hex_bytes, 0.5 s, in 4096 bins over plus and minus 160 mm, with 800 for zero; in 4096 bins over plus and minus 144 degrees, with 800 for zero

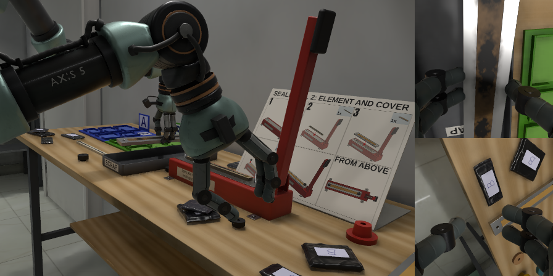R 61 176 466, 45 88 13, 81 -47 35, 36, tips 0 -27 146, 12 26 147, -12 26 147. L -140 239 1196, -9 99 11, -56 -14 82, 38, tips 0 29 145, 12 -26 146, -12 -26 146. Base. Camera 324, 1 19 98, 100 -4 0

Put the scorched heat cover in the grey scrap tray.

800800800800800800B658008008008008008008008008007F87B29FF800800800D16800800800800800800800800800800800800
